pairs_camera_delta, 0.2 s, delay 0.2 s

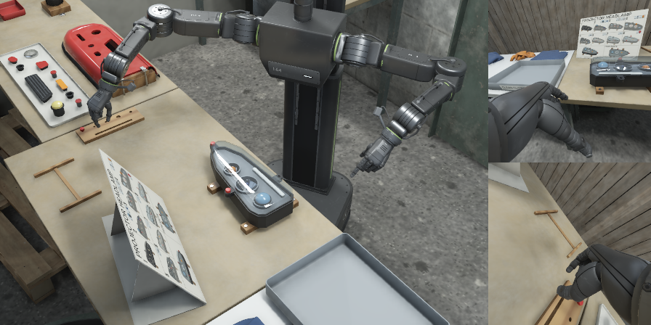R -478 -138 1988, -3 71 70, -65 52 -56, 16, tips 13 19 105, 13 60 106, 6 36 62, -9 34 55, -18 32 50. L 341 7 1760, -48 48 74, 42 -61 67, 60, tips 13 11 103, 13 -87 104, 5 -37 62, -8 -33 56, -18 -32 50. Base. Camera 1311, -3 -74 -67

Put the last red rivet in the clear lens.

R: position x=-82 y=-3 z=+56 rotation rx=+7.2 ry=+4.0 rz=+12.4 grip=+1 thumb thumb_x=+0 thumb_y=+0 thumb_z=+0 index index_x=+0 index_y=+0 index_z=+0 middle middle_x=+0 middle_y=+1 middle_z=-1 ring ring_x=+0 ring_y=+0 ring_z=-1 little little_x=+0 little_y=+0 little_z=+0 | L: position x=+0 y=+0 z=+0 thumb thumb_x=+0 thumb_y=+0 thumb_z=+0 index index_x=+0 index_y=-1 index_z=+0 middle middle_x=+0 middle_y=+0 middle_z=+0 ring ring_x=+0 ring_y=+0 ring_z=+1 little little_x=+0 little_y=+0 little_z=+0 | base forward=+0 left=+0 turn_left=+0.0
